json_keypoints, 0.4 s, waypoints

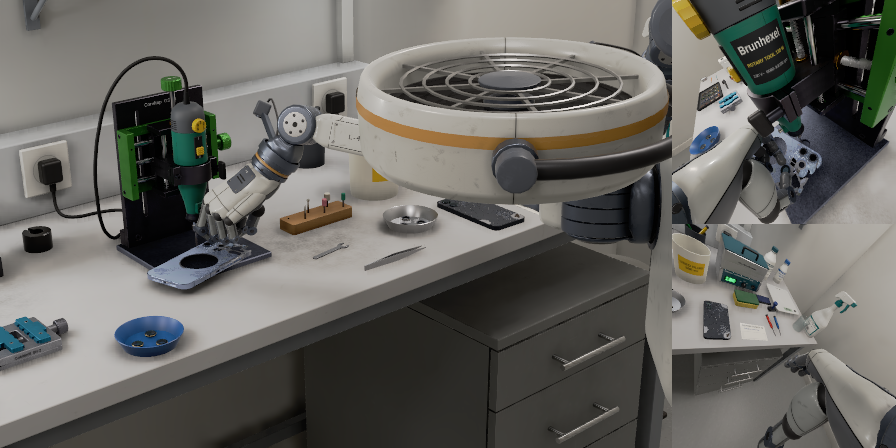R 434 87 163, 0 0 -100, 100 0 0, 96, tips 15 -12 123, 21 106 124, 4 106 125, -13 107 122, -28 104 102. L 372 689 33, 23 11 -97, 53 -85 3, 4, tips 17 -33 107, 19 -58 108, 6 -44 65, -10 -42 58, -22 -41 52. Camera -1162 349 691, 92 11 -37, 11 -99 -2
{"right": {"points": [434.4, 86.6, 282.8, 376.3, 86.6, 162.9, 492.3, 86.6, 162.8], "thumb": [14.9, -12.0, 123.1], "index": [21.1, 105.6, 124.2], "middle": [3.9, 106.3, 125.3], "ring": [-12.6, 106.7, 121.6], "little": [-28.2, 104.3, 102.2]}, "left": {"points": [344.6, 675.8, 148.6, 378.6, 679.3, 33.0, 366.1, 699.2, 32.3], "thumb": [17.4, -32.9, 106.6], "index": [18.7, -58.4, 107.9], "middle": [6.4, -44.5, 64.5], "ring": [-10.3, -41.9, 57.7], "little": [-21.8, -41.3, 51.9]}}

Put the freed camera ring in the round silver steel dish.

{"right": {"points": [434.3, 86.2, 283.1, 376.2, 86.2, 163.1, 492.2, 86.2, 163.1]}, "left": {"points": [353.3, 616.7, 168.3, 385.7, 617.5, 52.3, 377.3, 635.7, 51.8], "thumb": [17.1, -35.8, 104.6], "index": [19.4, -53.9, 105.6], "middle": [6.4, -44.6, 64.5], "ring": [-10.5, -42.1, 57.6], "little": [-21.2, -40.4, 52.4]}}
